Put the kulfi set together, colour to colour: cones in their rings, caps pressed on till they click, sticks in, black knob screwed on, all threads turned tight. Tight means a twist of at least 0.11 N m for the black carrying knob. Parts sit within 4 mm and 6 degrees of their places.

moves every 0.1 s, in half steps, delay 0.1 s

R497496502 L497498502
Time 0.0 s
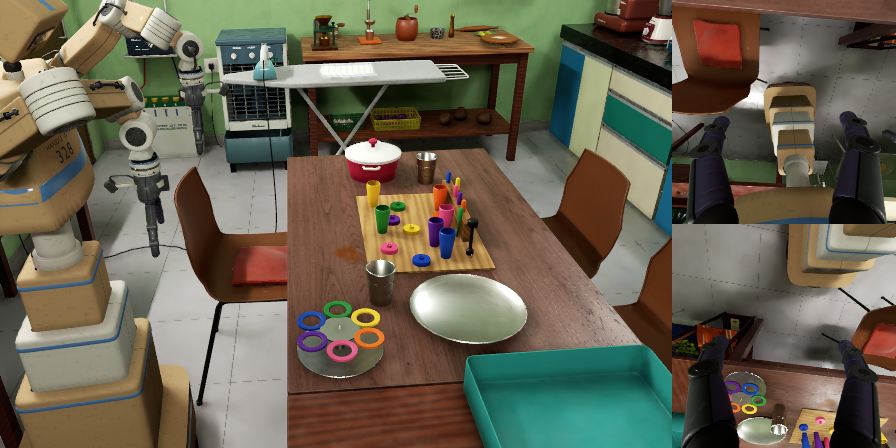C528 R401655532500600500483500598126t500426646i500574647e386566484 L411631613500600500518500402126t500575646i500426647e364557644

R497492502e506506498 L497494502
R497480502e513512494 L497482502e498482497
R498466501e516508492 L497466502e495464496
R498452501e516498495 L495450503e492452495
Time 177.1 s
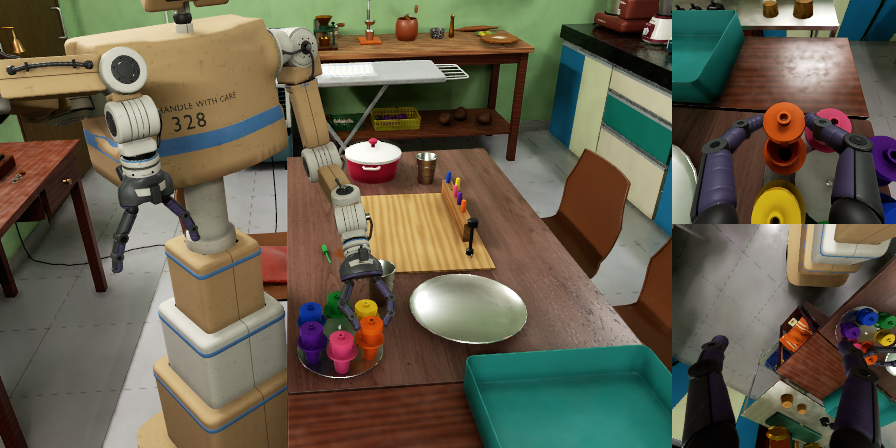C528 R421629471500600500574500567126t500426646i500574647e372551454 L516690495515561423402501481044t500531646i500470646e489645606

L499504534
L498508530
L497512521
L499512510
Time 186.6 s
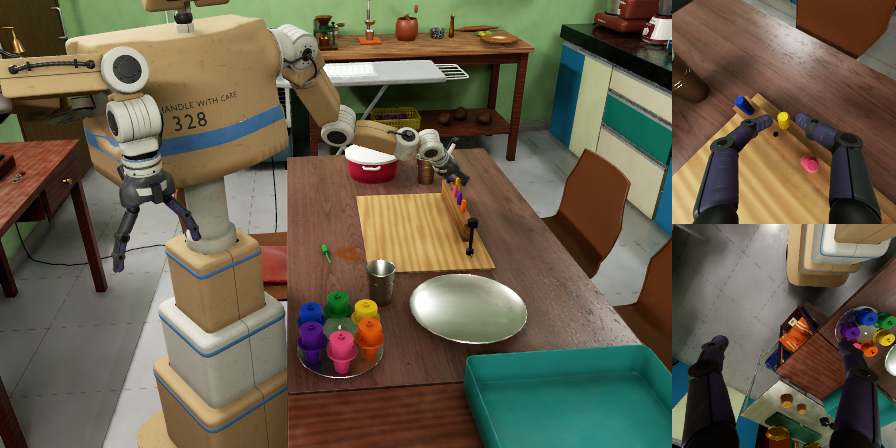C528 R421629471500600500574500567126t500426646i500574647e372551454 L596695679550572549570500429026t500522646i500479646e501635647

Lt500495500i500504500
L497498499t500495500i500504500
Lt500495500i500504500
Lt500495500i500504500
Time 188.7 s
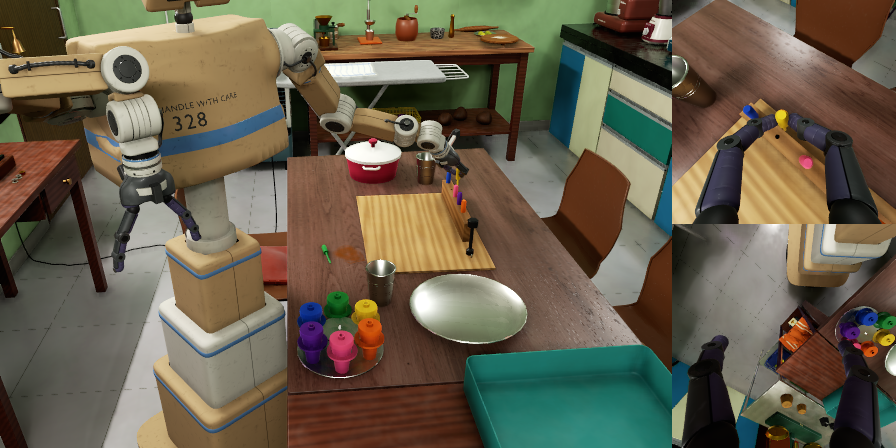C528 R421629471500600500574500567126t500426646i500574647e372551454 L596685679550572549570500429009t500511646i500486646e501630657

L493400464500510500500
L490410440500520500500
L486424421500528500500
L484436410500530500500
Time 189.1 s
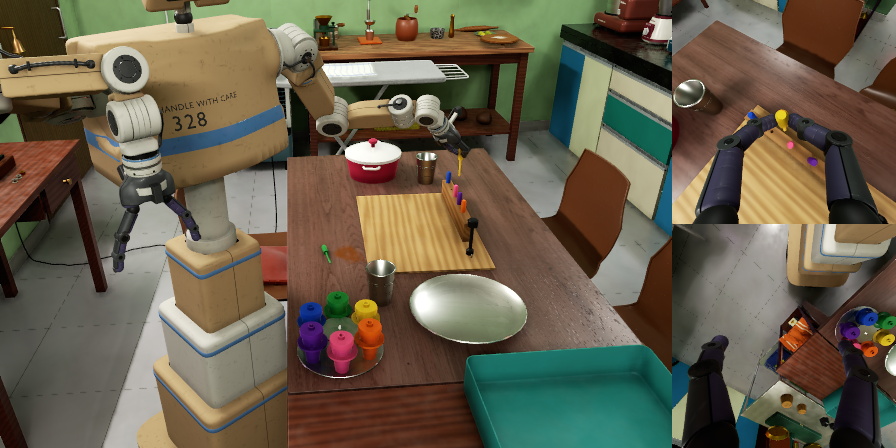C528 R421629471500600500574500567126t500426646i500574647e372551454 L595666670554572543562500422009t500511646i500486646e497632657

L483442401500532500500
L482454399500532500500
L478466397500534500500
L475478395500536500500
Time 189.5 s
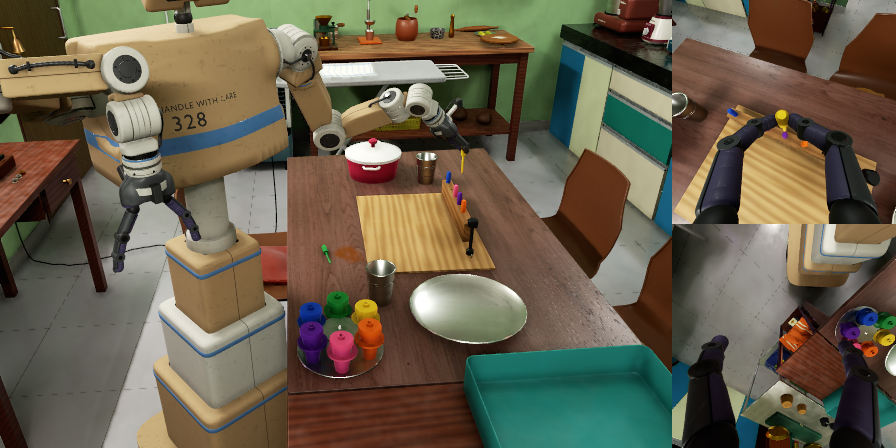C528 R421629471500600500574500567126t500426646i500574647e372551454 L591655650563572531544500410009t500511646i500486646e494638647

L472488392498536501500
L470498391498536501500e482524428
L467504395499536498500e477518439
L464506397499536498500e470516443
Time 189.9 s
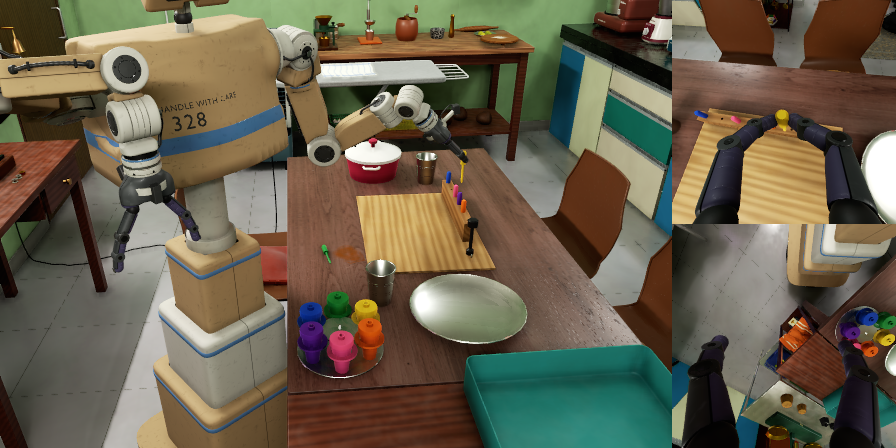C528 R421629471500600500574500567126t500426646i500574647e372551454 L586654627568572514519501402009t500511646i500486646e490644633

L461508396498534501500
L459510393498536501500
L458508399498536501500
L456508400498536501500
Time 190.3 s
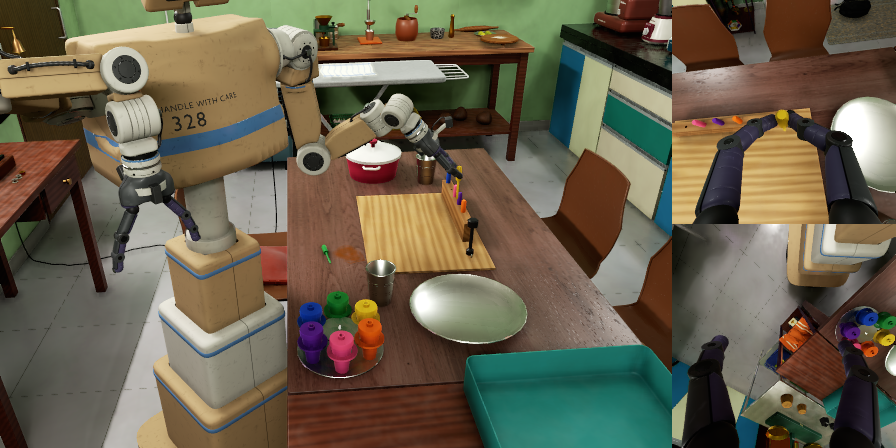C528 R421629471500600500574500567126t500426646i500574647e372551454 L578656605570572497495501400009t500511646i500486646e484647623

L454508401498536501500
L450508401500536500500
L448508402500536500500
L447508408500536500500
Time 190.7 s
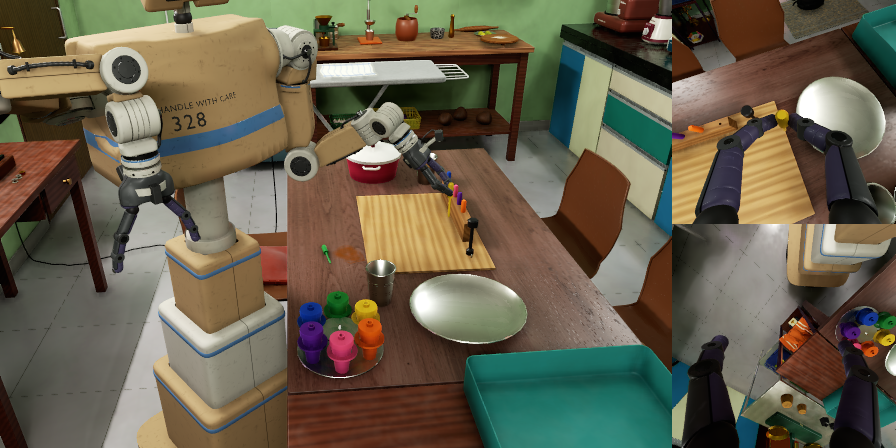C528 R421629471500600500574500567126t500426646i500574647e372551454 L569658584567572480470501405009t500511646i500486646e477648615

L443510406498536501500
L442510407498536501500
L439510406498536501500
L438510409498536501500
